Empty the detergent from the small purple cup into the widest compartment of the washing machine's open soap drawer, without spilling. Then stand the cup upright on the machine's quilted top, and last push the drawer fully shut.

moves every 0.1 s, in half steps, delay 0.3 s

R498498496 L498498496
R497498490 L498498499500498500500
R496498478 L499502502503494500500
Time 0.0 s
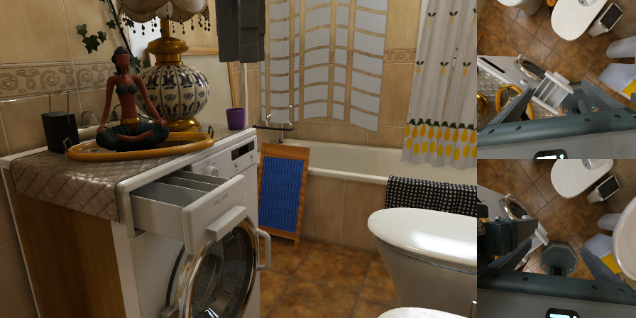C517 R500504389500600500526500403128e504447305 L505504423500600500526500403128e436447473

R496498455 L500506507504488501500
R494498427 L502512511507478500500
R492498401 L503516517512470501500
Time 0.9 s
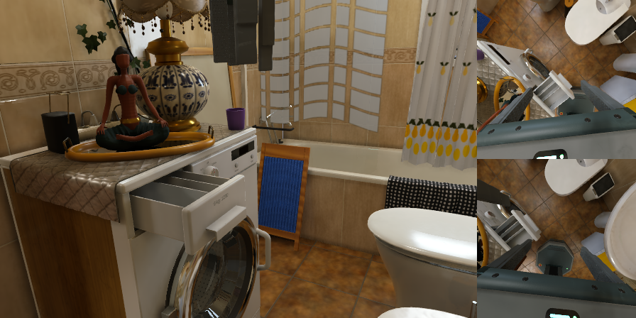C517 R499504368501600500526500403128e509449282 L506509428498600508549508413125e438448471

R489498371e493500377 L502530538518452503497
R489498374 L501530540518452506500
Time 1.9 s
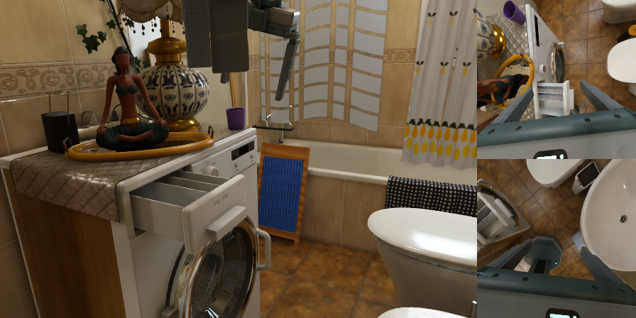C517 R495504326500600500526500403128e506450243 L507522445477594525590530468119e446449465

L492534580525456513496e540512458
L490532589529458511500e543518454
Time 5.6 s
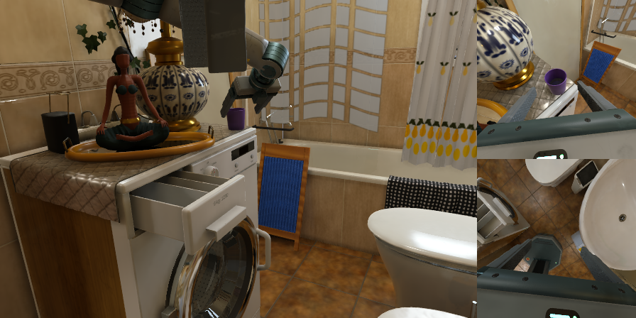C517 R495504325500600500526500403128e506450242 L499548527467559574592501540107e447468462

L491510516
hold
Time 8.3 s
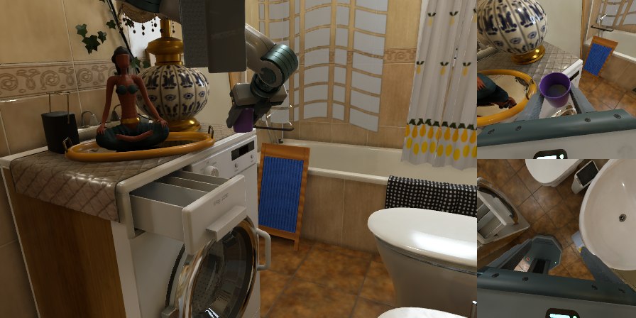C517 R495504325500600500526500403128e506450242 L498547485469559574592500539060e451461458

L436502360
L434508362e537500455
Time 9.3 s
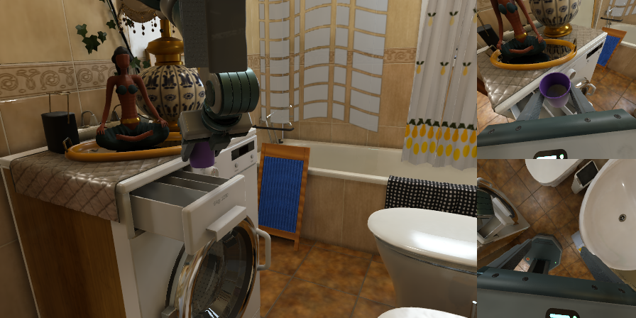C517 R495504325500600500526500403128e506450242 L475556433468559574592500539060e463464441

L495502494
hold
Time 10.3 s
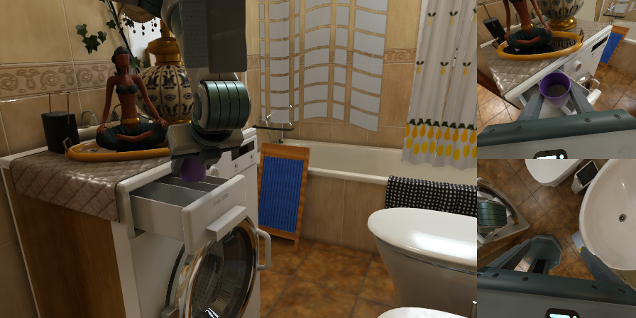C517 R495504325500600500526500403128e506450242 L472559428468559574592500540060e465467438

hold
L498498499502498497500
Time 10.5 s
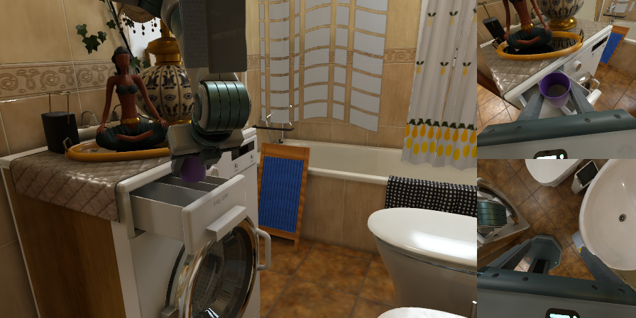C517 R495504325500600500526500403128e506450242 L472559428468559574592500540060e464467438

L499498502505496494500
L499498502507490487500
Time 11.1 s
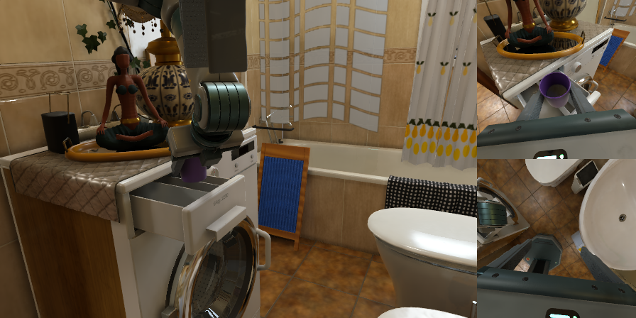C517 R495504325500600500526500403128e506450242 L473559428467558574590494544060e464467438

L501496506521468464500e508498486
L501498506521468464500e513484482
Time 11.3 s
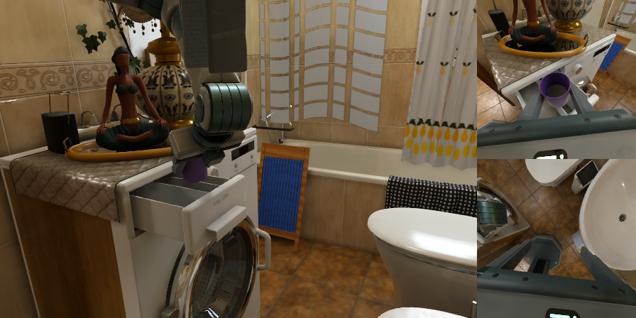C517 R495504325500600500526500403128e506450242 L473559428467558574586485550060e464468438

L499496504521468464500
L496496505521470464500
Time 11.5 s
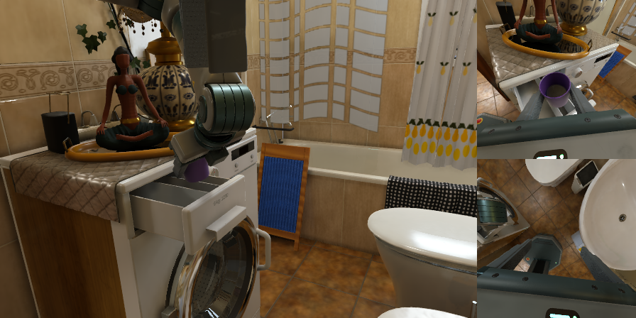C517 R495504325500600500526500403128e506450242 L473559429466557575579474556060e464468438

L495496506521470464500
L494498508521470464500
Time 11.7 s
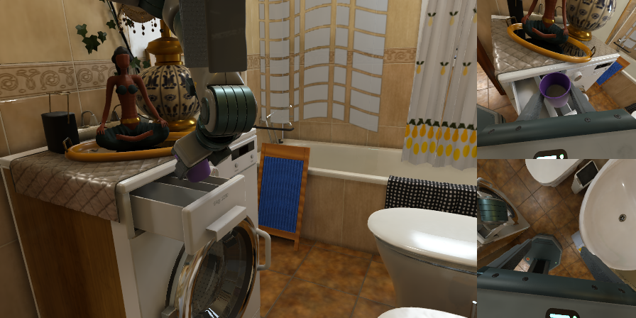C517 R495504325500600500526500403128e506450242 L473559429465556575570463561060e466467436

L493498507523468465500
L491498506523470465500
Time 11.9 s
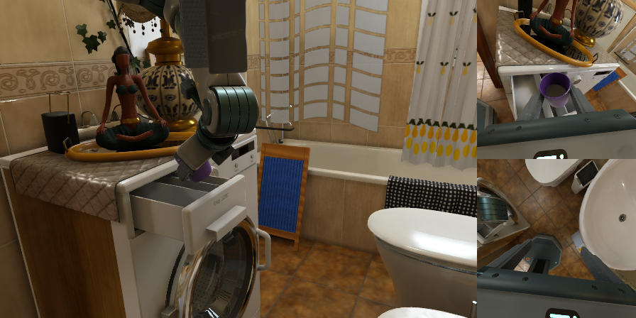C517 R495504325500600500526500403128e506450242 L473558430464555575561453564060e466467436

L492496504522470466500
L490498503522472466500
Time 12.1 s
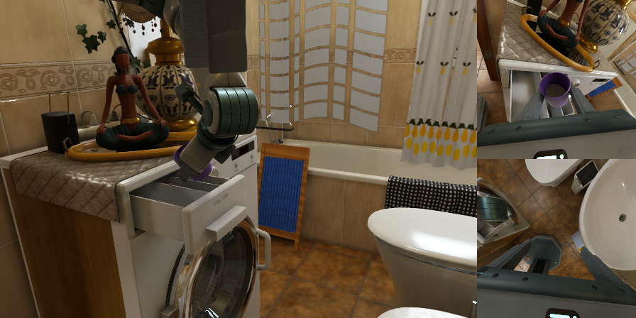C517 R495504325500600500526500403128e506450242 L473559430463554575550443565060e465467437

L490498503521472468500
L490498503521474468500
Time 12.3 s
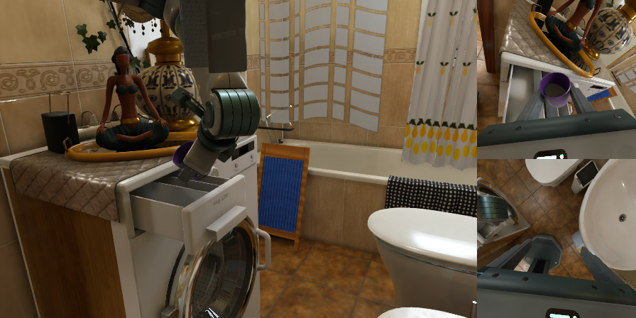C517 R495504325500600500526500403128e506450242 L472558431462553576541437565060e465468436

L490496503521474468500
L489496502521476468500
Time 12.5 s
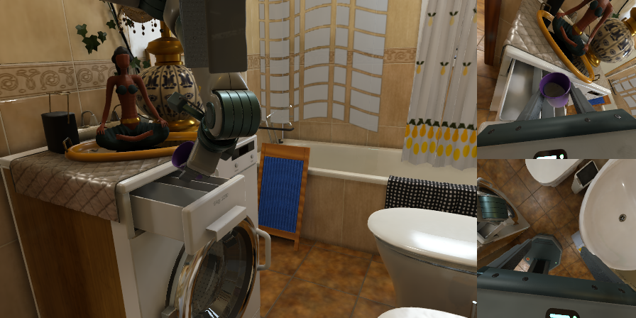C517 R495504325500600500526500403128e506450242 L472558431461552576527428564060e465469437

L490496500519476470500e503504492
L488498499521476471500e509494484
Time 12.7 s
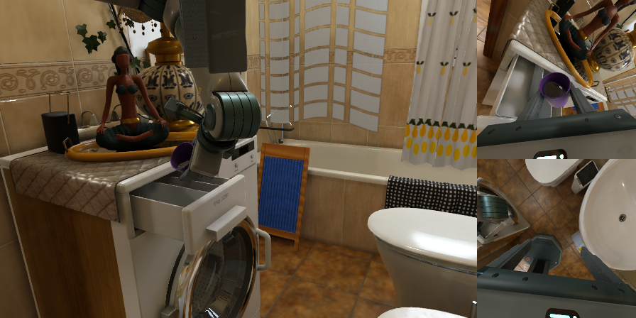C517 R495504325500600500526500403128e506450242 L471558431460552576516423561060e465469437

L488498499521476471500e515486476
L488498499522476469500e512488479
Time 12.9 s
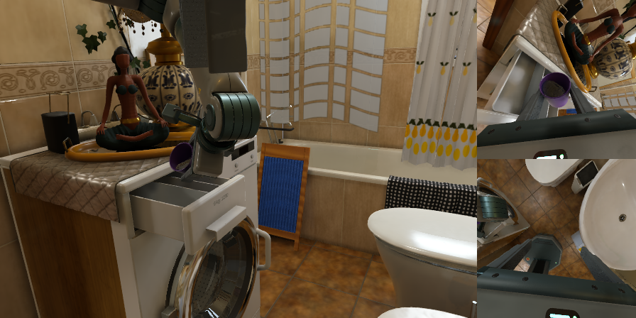C517 R495504325500600500526500403128e506450242 L470558431459551576505418558060e465469437

L490496497521476468500e507492490
L488498496521476468500e504504491
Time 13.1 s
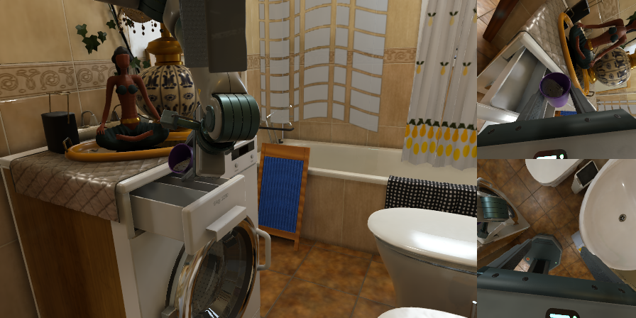C517 R495504325500600500526500403128e506450242 L470558431458550576494415553060e466468436

L488498496519476470500
R497496500 L487496498521476471500
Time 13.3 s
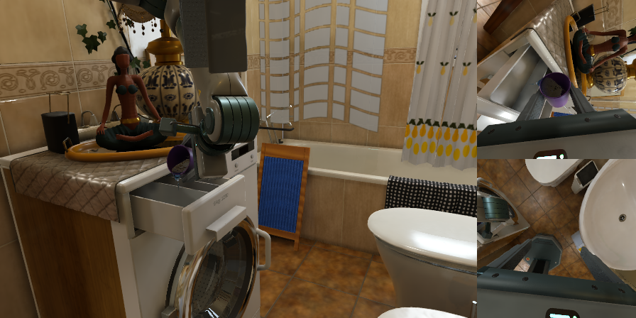C517 R495504325500600500526500403128e506450242 L469558431458549576483413547060e466467434

L488498496522476469500
L486498495522476469500
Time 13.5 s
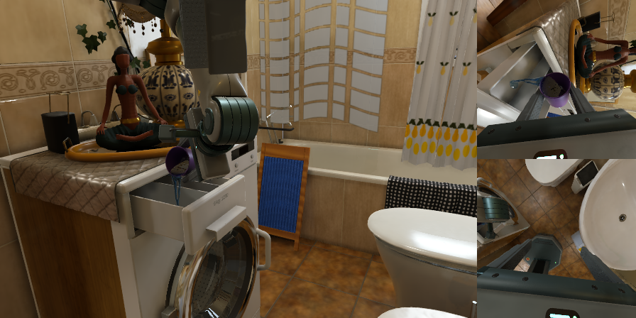C517 R495504325500600500526500403128e506450242 L468558431457549576473413540060e466467434

L487498493523476468500
L486496492525474466500
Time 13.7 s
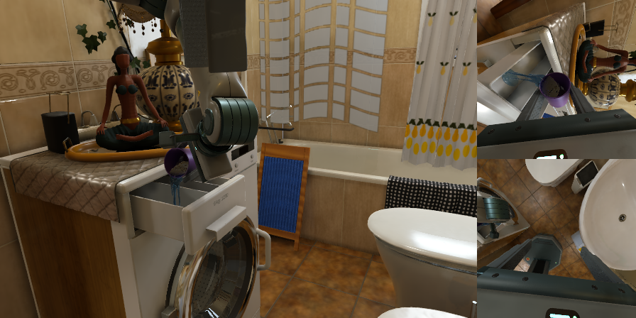C517 R495504325500600500526500403128e506450242 L467558431456548576463413533060e466468434

L486496492527474465500
L485496489527474465500
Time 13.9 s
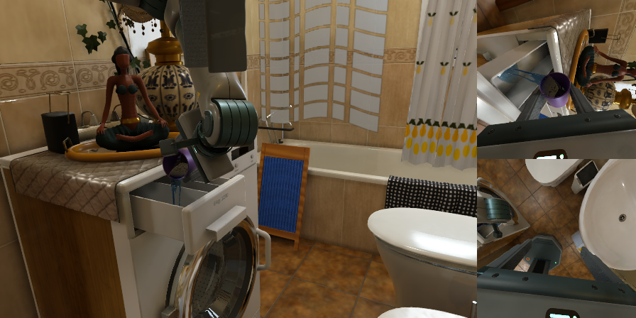C517 R495504325500600500526500403128e506450242 L466558430455547576453415525060e466469434

L485498489527474465500
L488498489527474465500
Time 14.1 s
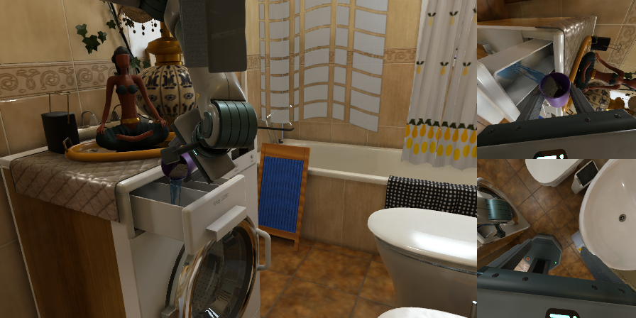C517 R495504325500600500526500403128e506450242 L465558430454546576444419515060e466469434

L488498489528474464500
L488496489528474464500
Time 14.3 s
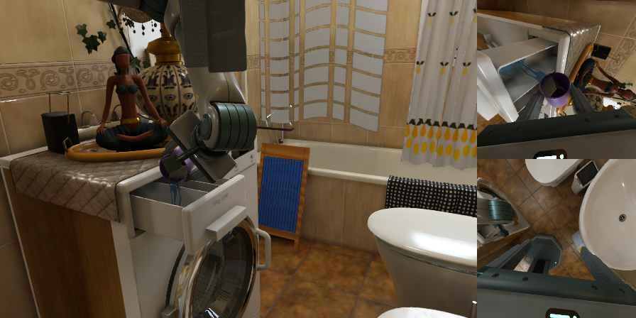C517 R495504325500600500526500403128e506450242 L464558429453545576435424505060e467470433

L489496487528476464500e512496477
L491498489525478469500e517484470
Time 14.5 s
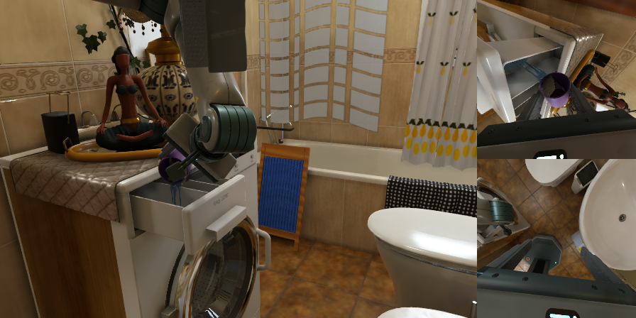C517 R495504325500600500526500403128e506450242 L464558428452544576428431494060e467471432

L493498490523480472500e517482470
L493498493515484479500
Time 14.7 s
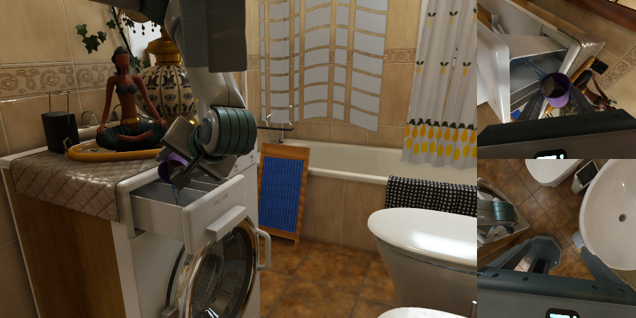C517 R495504325500600500526500403128e506450242 L463558427451543576422439484060e467471431

L494498495511490485500
L497498498506494492500
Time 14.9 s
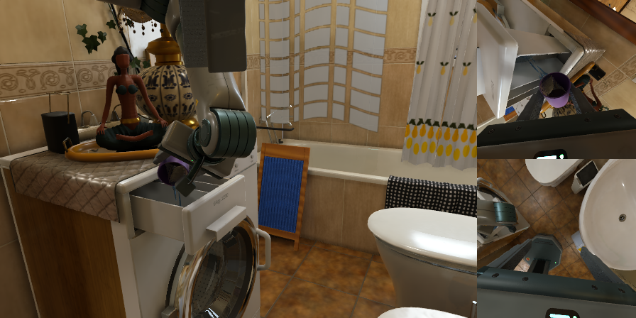C517 R495504325500600500526500403128e506450242 L462558426450542576419447475060e469469429

hold
hold
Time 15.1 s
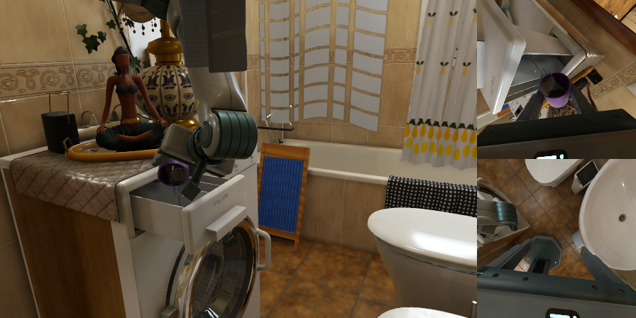C517 R495504325500600500526500403128e506450242 L462557426449541576417452471060e469469428

hold
hold
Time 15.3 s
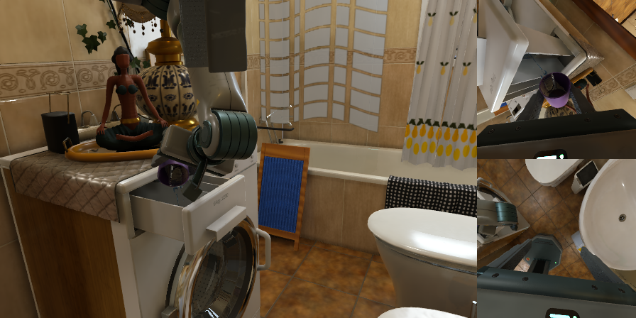C517 R495504325500600500526500403128e506450242 L462557426449541575417454469060e469469428

hold
hold
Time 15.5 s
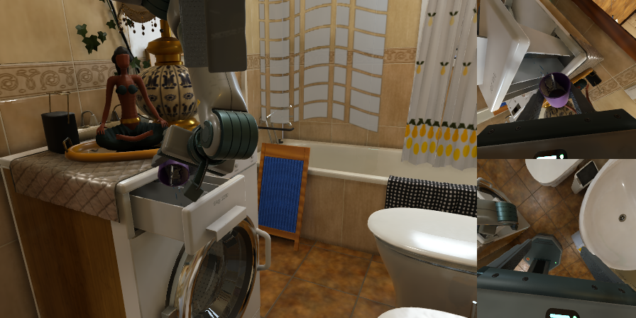C517 R495504325500600500526500403128e506450242 L462557425449541575417454469060e469469428

hold
hold
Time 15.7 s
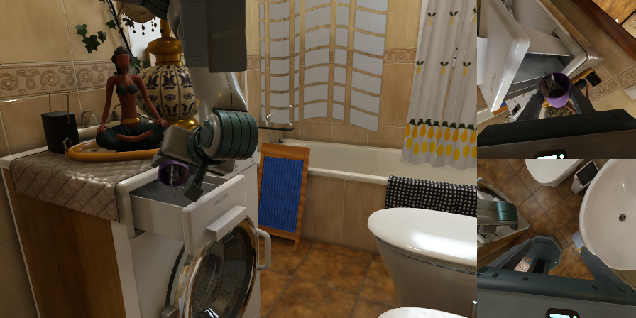C517 R495504325500600500526500403128e506450242 L462557425449541575417454469060e469469427

hold
hold
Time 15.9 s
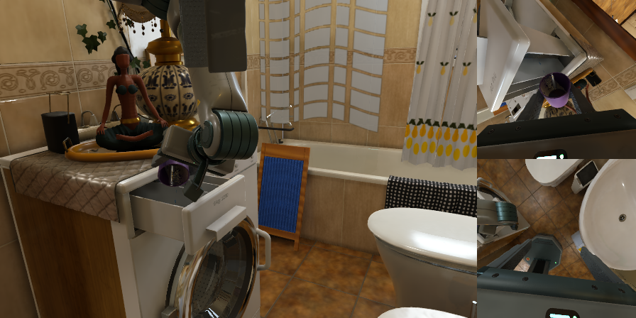C517 R495504325500600500526500403128e506450242 L462557425449541575417454469060e469469428

hold
hold
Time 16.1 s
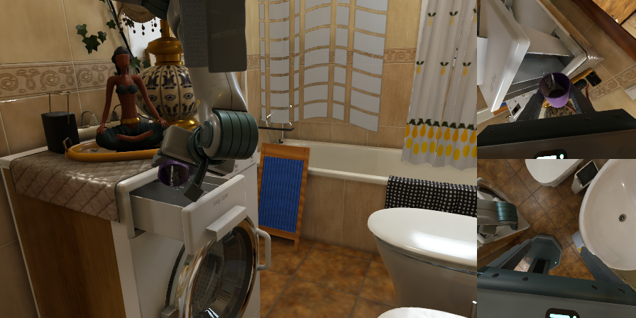C517 R495504325500600500526500403128e506450242 L462557425449541575417454469060e469469428

hold
hold
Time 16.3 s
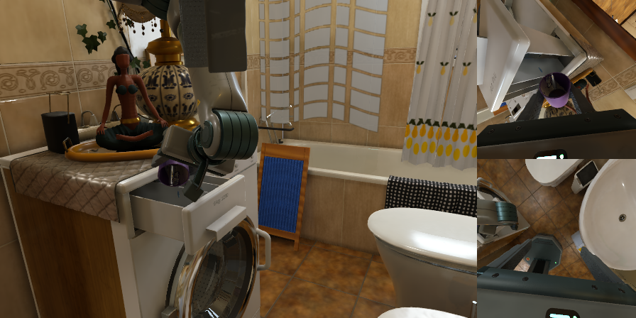C517 R495504325500600500526500403128e506450242 L462557425449541575417454469060e469469428

hold
hold
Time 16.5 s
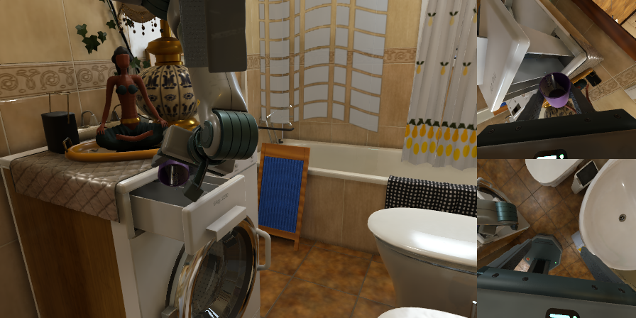C517 R495504325500600500526500403128e506450242 L462557425449541575417454469060e469469428

hold
hold
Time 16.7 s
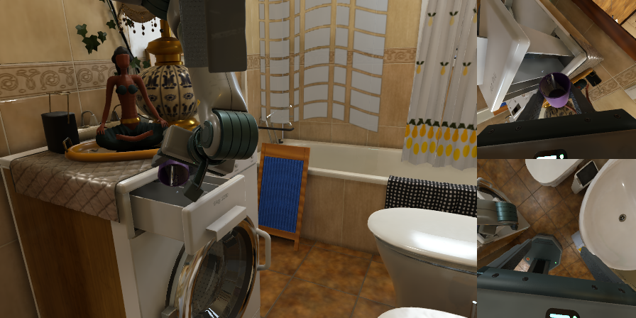C517 R495504325500600500526500403128e506450242 L462557425449541575417454469060e469469428

hold
hold
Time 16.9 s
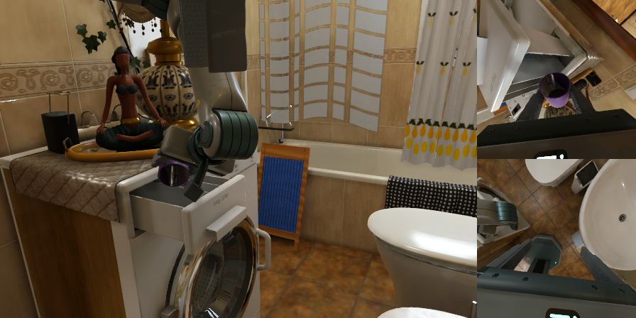C517 R495504325500600500526500403128e506450242 L462557425449541575417454469060e469469428

hold
hold
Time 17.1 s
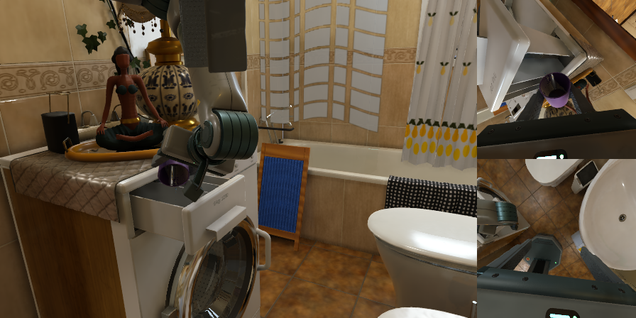C517 R495504325500600500526500403128e506450242 L462557425449541575417454469060e469469428

hold
hold
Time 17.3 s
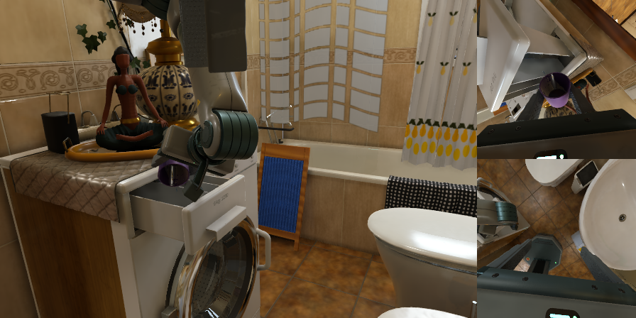C517 R495504325500600500526500403128e506450242 L462557425449541575417454469060e469469428

hold
hold
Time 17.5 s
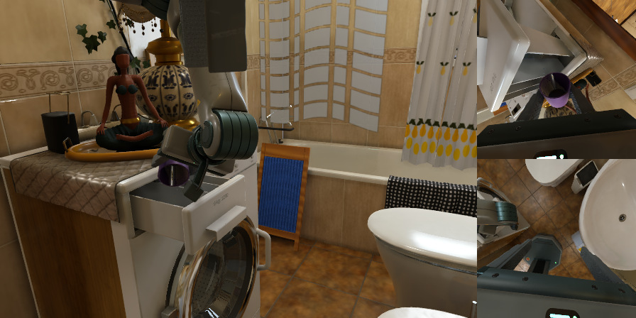C517 R495504325500600500526500403128e506450242 L462557425449541575417454469060e469469428

hold
hold
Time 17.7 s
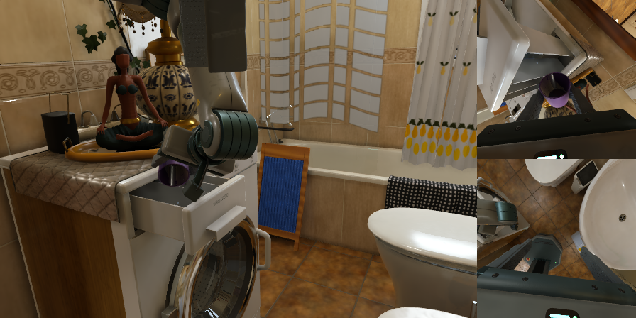C517 R495504325500600500526500403128e506450242 L462557425449541575417454469060e469469428

hold
hold
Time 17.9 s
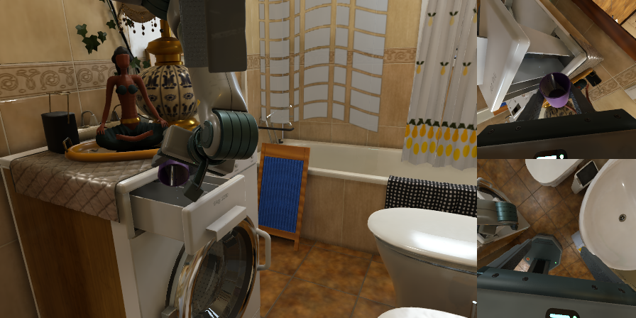C517 R495504325500600500526500403128e506450242 L462557425449541575417454469060e469469428

hold
hold
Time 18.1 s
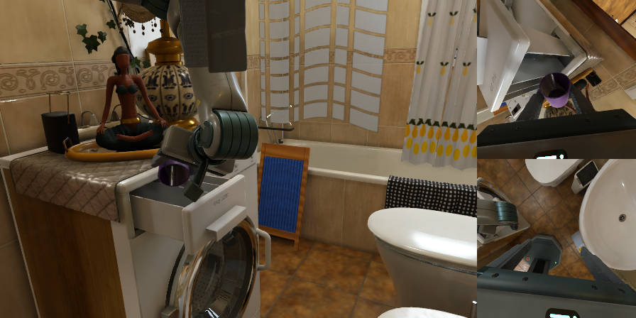C517 R495504325500600500526500403128e506450242 L462557425449541575417454469060e469469428

hold
L497498500493506510500
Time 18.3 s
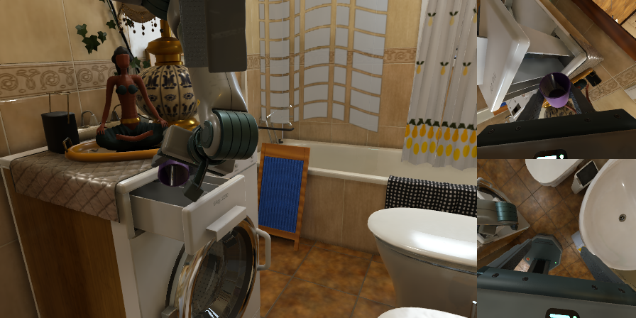C517 R495504325500600500526500403128e506450242 L462557425449541575417454469060e469469428

L497498500485512521500
L497498500472522539500
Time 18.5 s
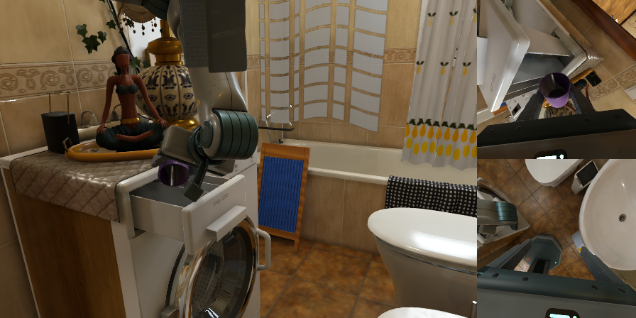C517 R495504325500600500526500403128e506450242 L462557425449541575417454469060e469469428

L497498500463530555500
L497498500454538568500
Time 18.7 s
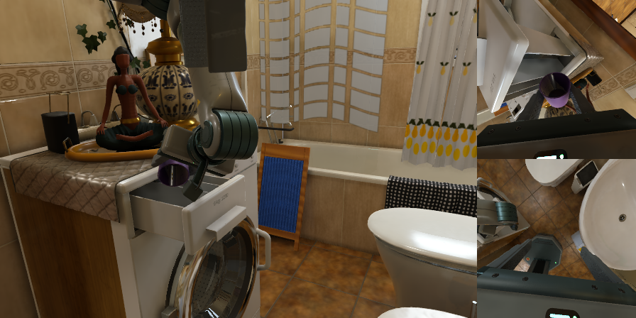C517 R495504325500600500526500403128e506450242 L462557425449541575418451471060e469469428

L497500500449542574500
L497498500446544579500
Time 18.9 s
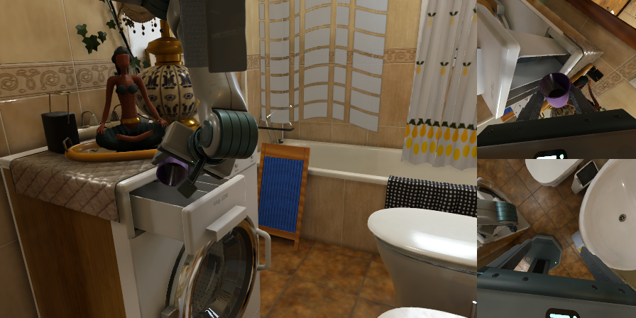C517 R495504325500600500526500403128e506450242 L462557425449542575424437483060e469469428

L497498500444544581500
L497498500444546581500
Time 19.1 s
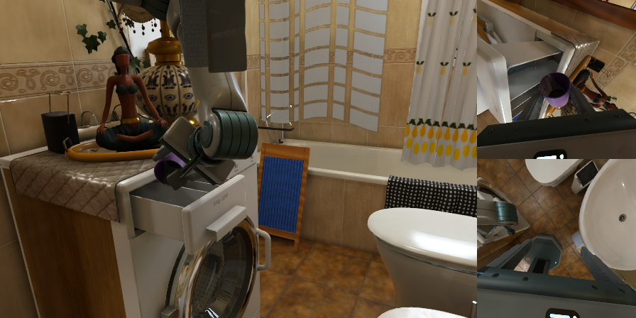C517 R495504325500600500526500403128e506450242 L462557425449541575438422501060e469469428

L497500500444544581500
L497500500449542574500
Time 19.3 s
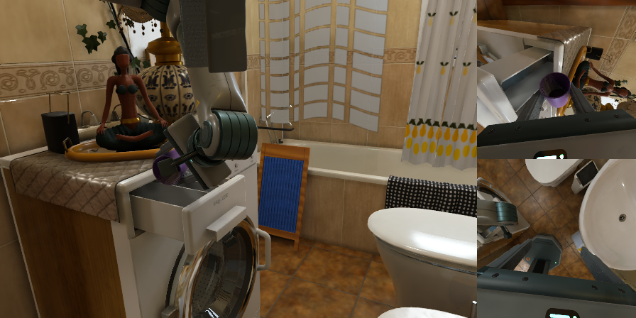C517 R495504325500600500526500403128e506450242 L462557425449541575458411520060e469470429

L497498500455536566500
L497496500460530555500
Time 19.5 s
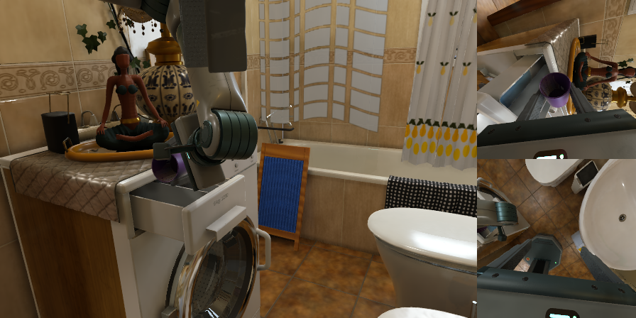C517 R495504325500600500526500403128e506450242 L462557425449541576482409538060e468470429

L497494500466524547500
L493486500465518539500
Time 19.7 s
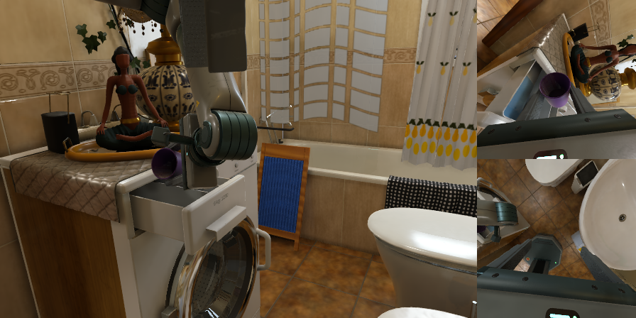C517 R495504325500600500526500403128e506450242 L462557425449541576505414550060e468471429

L488474499464512533500
L483458500460506528500
